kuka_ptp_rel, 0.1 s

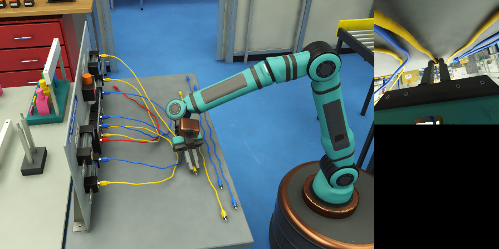R joints -10 16 99 53 86 -119, 702 297 870, -34 74 -57, -91 -42 0, 14. Camera 617 1256 1803, 9 -79 -61, -99 -11 0

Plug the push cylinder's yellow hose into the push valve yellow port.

PTP_REL {A1 0.35, A2 -0.96, A3 -0.08, A4 0.60, A5 -0.65, A6 1.87}
GRIP(0.0)
